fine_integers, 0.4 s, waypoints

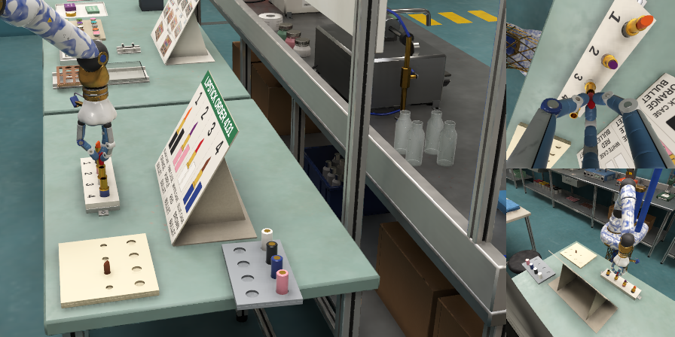R 465 289 105, -1 0 -100, 100 6 -1, 8, tips 0 -11 146, 11 6 146, -10 6 146. Base. Camera 418 -1474 883, 22 88 -43, 97 -24 0
46479,28855,10512,-21533,-22775,5,765,0,-1124,14613,1081,605,14613,-1020,605,14607,0,0,0

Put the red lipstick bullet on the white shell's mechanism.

46525,28801,10021,-21531,-22781,-17,0,0,-618,14377,421,261,14279,-412,218,14253,-20,-1,0
